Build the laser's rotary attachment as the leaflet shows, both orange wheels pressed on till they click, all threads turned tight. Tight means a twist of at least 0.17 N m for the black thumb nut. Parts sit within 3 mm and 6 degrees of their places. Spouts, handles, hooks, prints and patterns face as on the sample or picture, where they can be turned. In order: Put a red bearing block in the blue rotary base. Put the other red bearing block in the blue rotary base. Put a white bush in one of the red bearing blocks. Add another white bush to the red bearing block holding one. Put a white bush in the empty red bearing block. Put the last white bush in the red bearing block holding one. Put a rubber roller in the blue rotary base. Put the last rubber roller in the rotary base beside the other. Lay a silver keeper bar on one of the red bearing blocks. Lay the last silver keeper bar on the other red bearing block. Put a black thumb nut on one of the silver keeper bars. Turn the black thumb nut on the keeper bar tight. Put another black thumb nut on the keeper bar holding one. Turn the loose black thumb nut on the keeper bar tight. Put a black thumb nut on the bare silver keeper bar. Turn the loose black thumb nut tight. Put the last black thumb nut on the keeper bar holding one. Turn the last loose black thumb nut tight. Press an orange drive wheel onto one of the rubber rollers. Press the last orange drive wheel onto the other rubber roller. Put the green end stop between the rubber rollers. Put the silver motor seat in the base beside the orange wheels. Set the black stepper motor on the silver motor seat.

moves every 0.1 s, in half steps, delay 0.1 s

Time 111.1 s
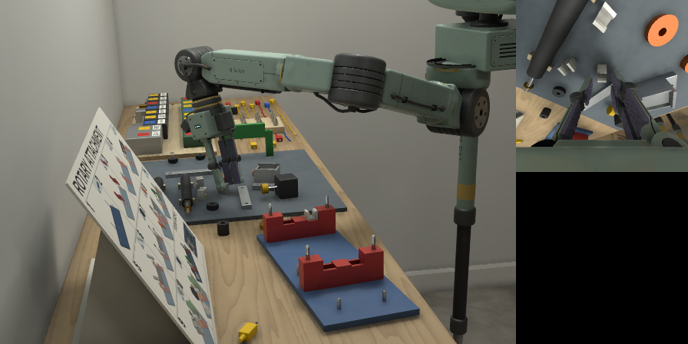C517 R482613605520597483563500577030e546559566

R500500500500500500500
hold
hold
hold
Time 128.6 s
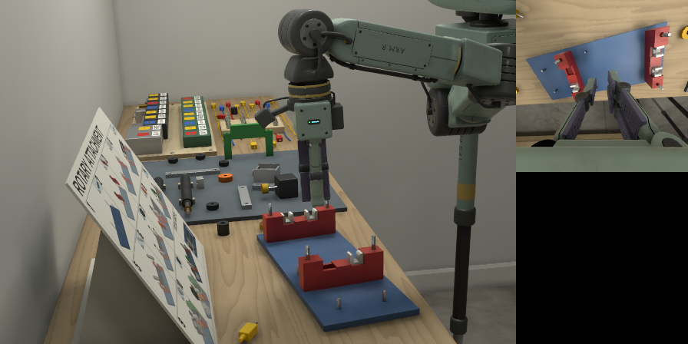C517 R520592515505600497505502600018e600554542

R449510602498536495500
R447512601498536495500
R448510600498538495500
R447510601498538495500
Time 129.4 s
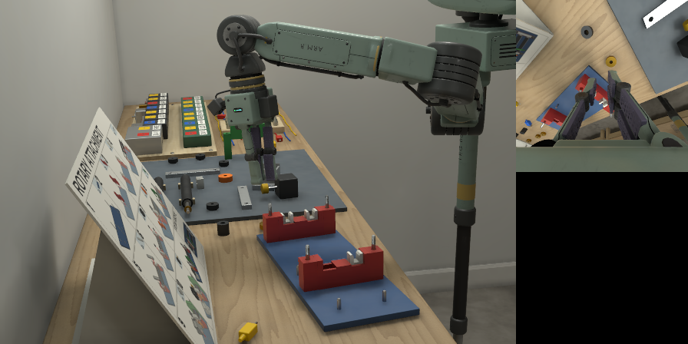C517 R498596558509599488556505583018e577553548

R447508601494538498500
R446508603496538498500
R446510603496538498500
R448512600494536498500
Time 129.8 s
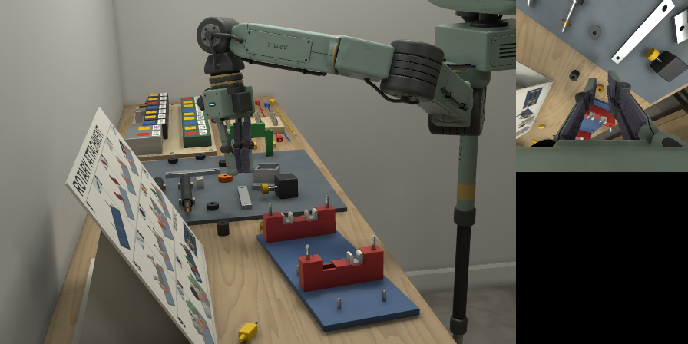C517 R487598580508598482577506564018e562553556

R448510600494536499500
R447512601494538499500
R448514600496538500500
R456518586496532500500
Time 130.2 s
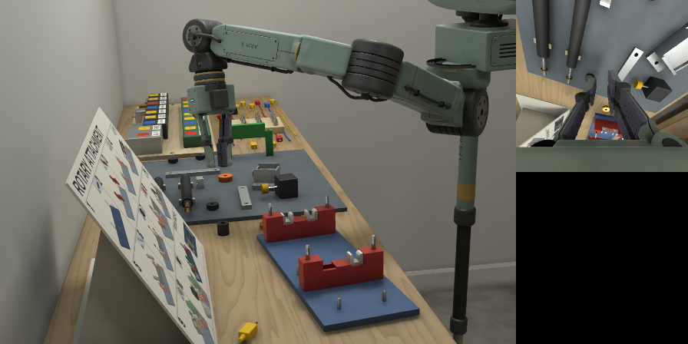C517 R476600601504597476591507541018e547553568

R464520572496526500500
R472528553497520501500
R480530537499514502500
R490520518
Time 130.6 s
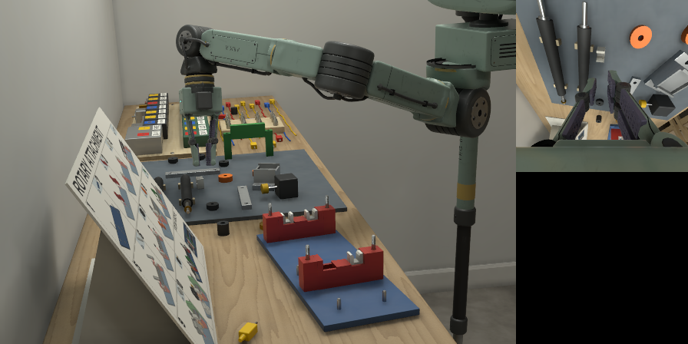C517 R469605614499596473597508524018e540556576

hold
R500500500
hold
hold
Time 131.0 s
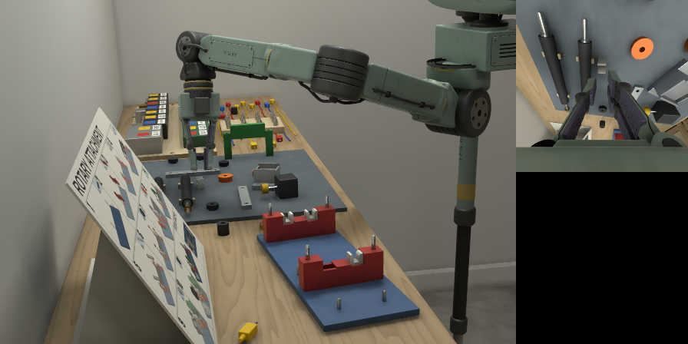C517 R468607616498596473597508523018e539556576

R500504500
R500510500
R499512497
R499512497
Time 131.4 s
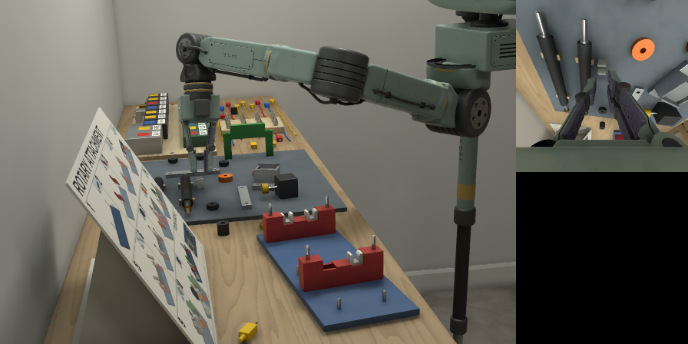C517 R468608616498596473597508523018e539557576

R500512500
R500512500
R498512499
R498512499
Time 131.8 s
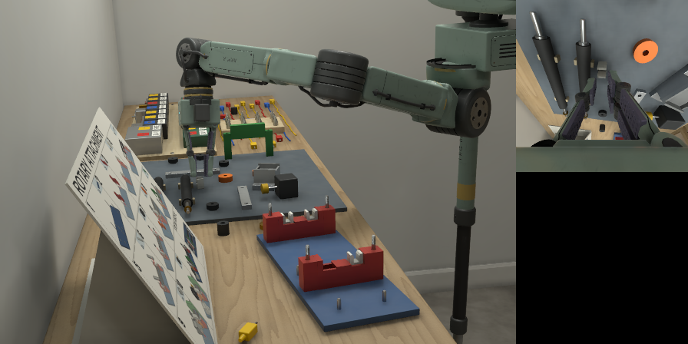C517 R468611616498596473597508523018e539558575

R500512500
R500510500
R500506500
hold
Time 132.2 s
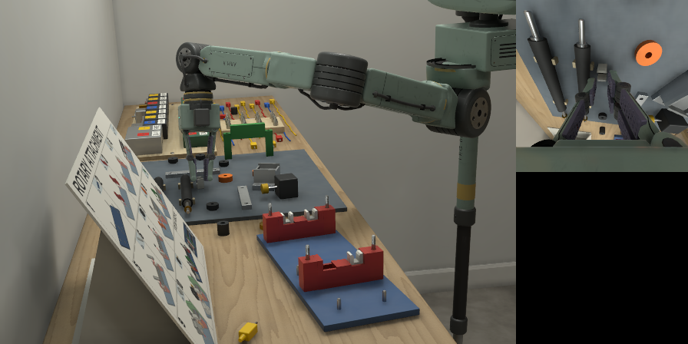C517 R468613615498596473597508523018e539559575

R499502502500500500491
hold
R500500500
hold
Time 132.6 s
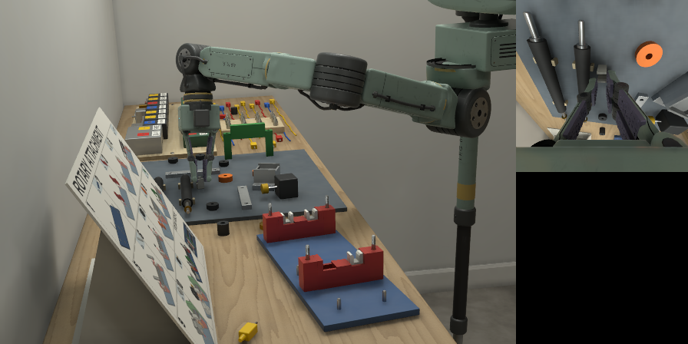C517 R468613616498596473597508523014e539559575

hold
R500500500500500500495
hold
hold
R506498502
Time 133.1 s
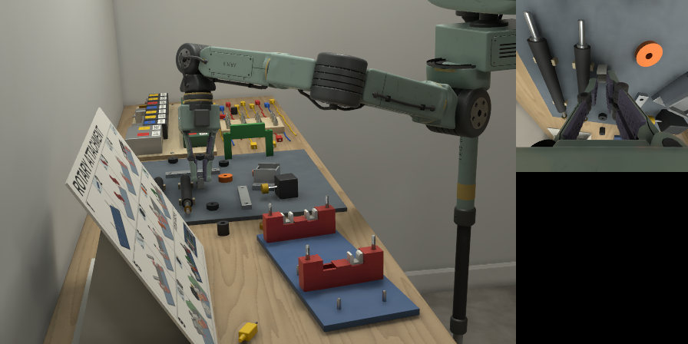C517 R468613616498596473597508523013e539559575

R510496502
R510498502
R506502501
hold
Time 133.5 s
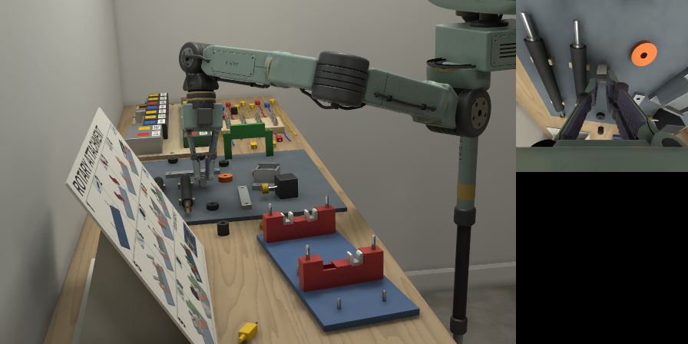C517 R470613616498596473597508523013e539559574

hold
hold
R500500500500500500510
R500500500500500500504
hold
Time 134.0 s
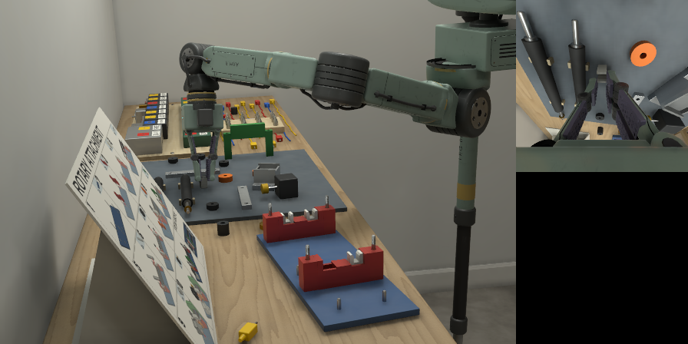C517 R470613616498596473597508523017e539559574

hold
R500490500
R500470500
R500454500502500496500
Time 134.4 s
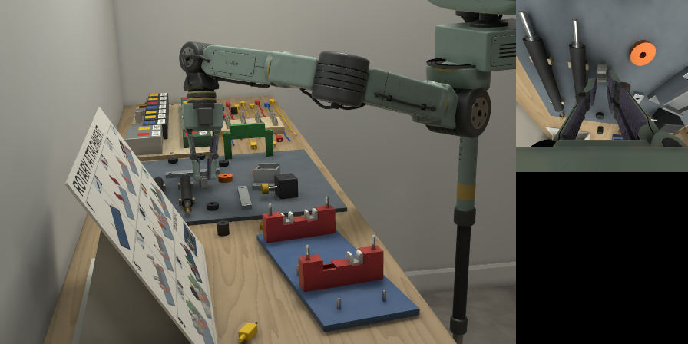C517 R470610616498596473597508523018e540558574

R498448499502498490500
R498470499503496488507
R498506499502498490500
R501524498
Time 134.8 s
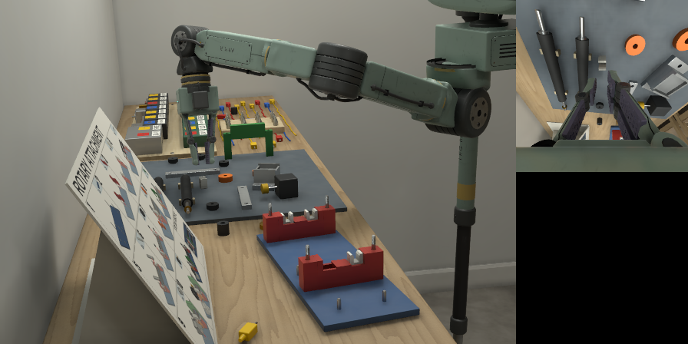C517 R469605616506597475597501525023e538556578

R500518500
hold
hold
hold
hold
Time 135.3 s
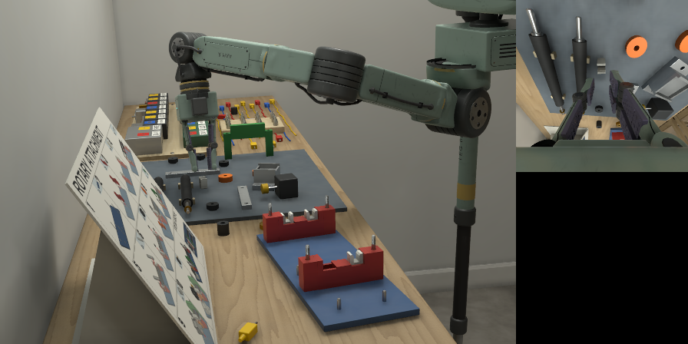C517 R469607616506597475597500524025e538557577

R500502500500498500500
R500506500500496500500
R498512499500496500500
R498512499500496500500
R500512500500496500500
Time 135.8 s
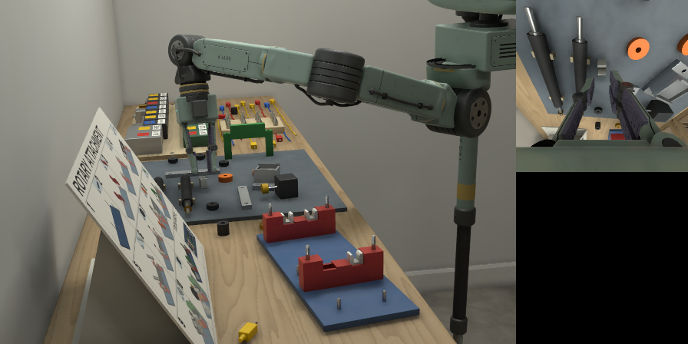C517 R469609616507597475596500527025e537558577

R500510500
R500512500
R500512500
R500512500
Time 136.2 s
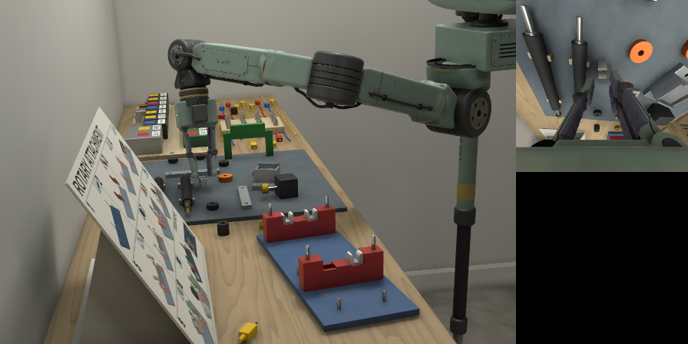C517 R469611616507597475596500528025e537559577

R500512500
R500510500
hold
hold
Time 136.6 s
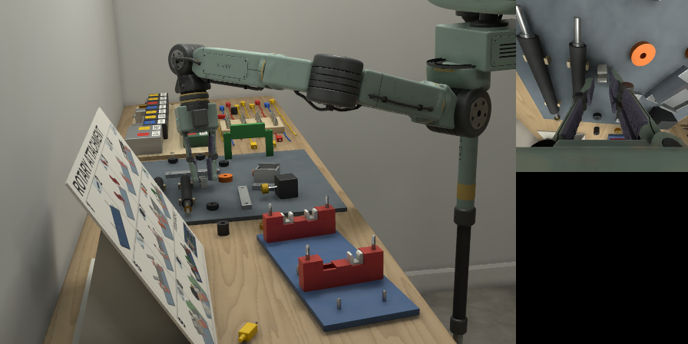C517 R469613616507597475596500528025e537560577

R500500500500500500485
hold
hold
hold
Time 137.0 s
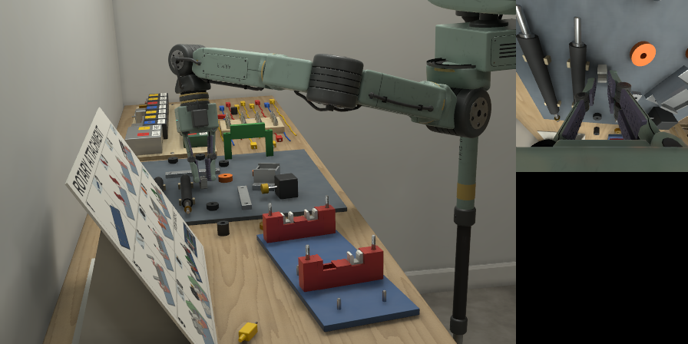C517 R469613616507597475596500528014e537560577

hold
hold
R500500500500500500495
hold
hold
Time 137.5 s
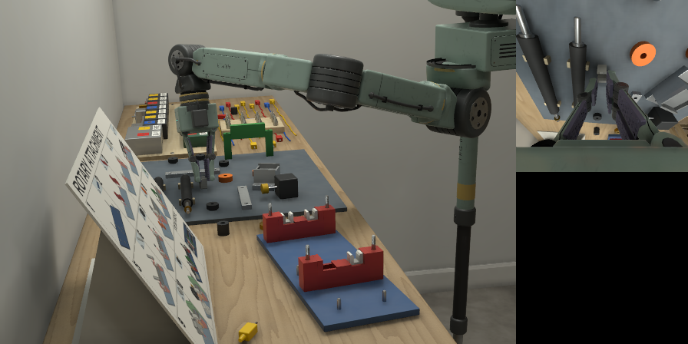C517 R469613616507597475596500528013e537560577

hold
hold
R500474500
R502448496500498500500
R511426479500492500500
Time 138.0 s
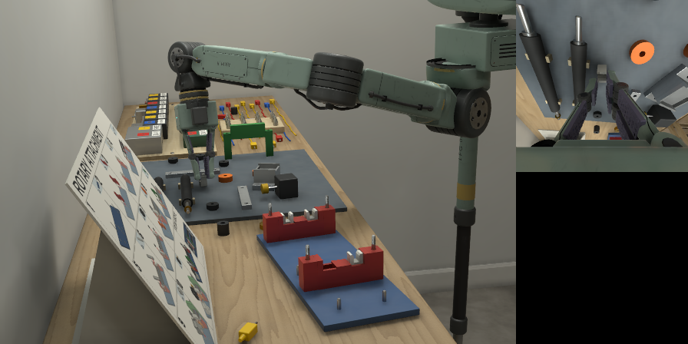C517 R469608615507597476596500528013e538557577

R522422455500484500500
R533438429500476500500
R540460413498470499500
R545478402499466497500
